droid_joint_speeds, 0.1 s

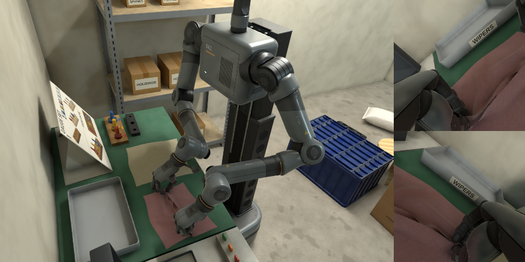R joints 18 -1 -67 80 -21 -83 86, 443 115 14, 1 1 -100, 98 -20 0, 4, tips 17 35 120, 24 52 122, 6 58 120, -13 40 62. L joints -13 43 -18 112 25 -48 16, 472 311 21, 0 1 -100, -98 20 0, 0, tips 17 -30 123, 23 -45 123, 6 -42 121, -14 -43 56. Torso joints 741. Base. Camera 797 788 915, -47 -63 -62, -82 56 5

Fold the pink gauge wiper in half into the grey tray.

[0.00, 0.00, 0.00, -0.01, 0.00, 0.00, 0.00, 1.00, -0.001, 0.017, 0.000, 0.000, -0.020, 0.000, 0.000, -0.019, 0.006, 0.000, 0.000, -0.017, 0.00, 0.00, 0.00, -0.01, 0.00, 0.00, 0.00, 1.00, 0.000, 0.000, 0.000, 0.000, 0.000, 0.000, 0.000, 0.000, 0.000, 0.000, 0.000, 0.000, 0.000, 0.000, 0.000, 0.00]
